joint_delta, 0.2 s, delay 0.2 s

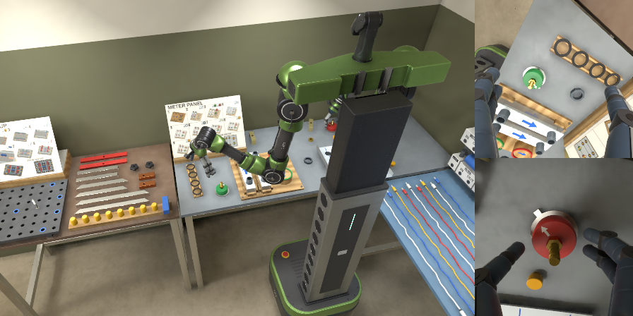R joints 14 32 53 36 -104 64, 614 -293 50, 0 0 -100, 24 -97 0, 73, tips 0 -46 146, 12 44 147, -12 44 146. L joints 67 2 121 23 -90 149, 287 584 201, 0 0 -100, 88 47 0, 126, tips 0 75 145, 12 -74 147, -12 -74 147. Torso joints 718. Base. Camera -987 693 1423, 71 -17 -68, -24 -97 -2

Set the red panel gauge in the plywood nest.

R501510449495534475501t500500500i500500500m500500500 B500500500
